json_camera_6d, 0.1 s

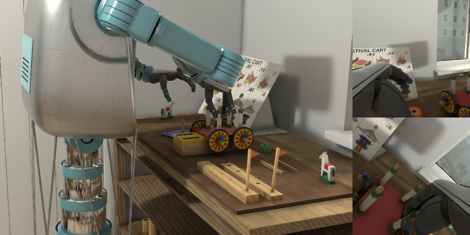R 137 -10 1827, 4 98 22, 97 -8 21, 5, tips 15 38 124, 21 56 125, 4 59 125. L 17 -90 2054, 51 77 -39, -86 41 -31, 89, tips 15 5 124, 21 -98 125, 4 -99 125. Base. Camera 1307, 2 -97 -23
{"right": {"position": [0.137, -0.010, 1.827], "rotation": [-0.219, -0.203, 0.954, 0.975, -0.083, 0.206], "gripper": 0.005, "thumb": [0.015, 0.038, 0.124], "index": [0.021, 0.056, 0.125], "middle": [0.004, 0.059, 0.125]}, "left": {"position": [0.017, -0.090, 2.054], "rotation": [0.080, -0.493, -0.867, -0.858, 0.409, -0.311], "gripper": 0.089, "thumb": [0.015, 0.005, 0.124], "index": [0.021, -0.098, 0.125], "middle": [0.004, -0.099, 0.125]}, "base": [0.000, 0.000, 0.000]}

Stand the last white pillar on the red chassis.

{"right": {"position": [0.137, -0.005, 1.828], "rotation": [-0.219, -0.203, 0.954, 0.975, -0.083, 0.206], "gripper": 0.000, "thumb": [0.015, 0.044, 0.122], "index": [0.020, 0.052, 0.123], "middle": [0.005, 0.055, 0.123]}, "left": {"position": [0.017, -0.090, 2.054], "rotation": [0.080, -0.493, -0.867, -0.858, 0.409, -0.311], "gripper": 0.089, "thumb": [0.016, 0.005, 0.124], "index": [0.021, -0.099, 0.125], "middle": [0.004, -0.099, 0.126]}, "base": [0.000, 0.000, 0.000]}
